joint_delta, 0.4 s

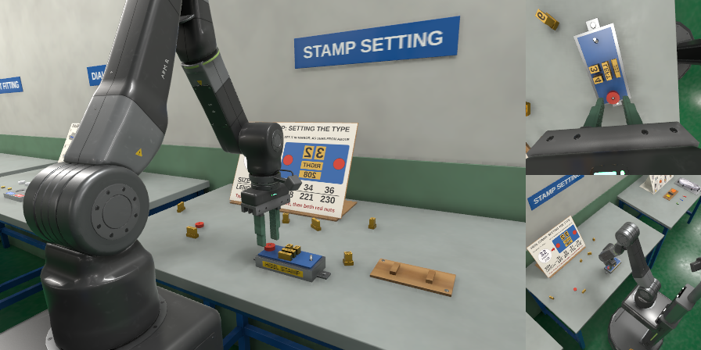R joints -4 38 111 0 31 104, 430 -43 61, 0 0 -100, -98 18 0, 34. Torso joints 518. Base. Camera -179 -454 392, 80 55 -24, 55 -83 -5

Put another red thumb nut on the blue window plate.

R415473471499556423517 B500500500
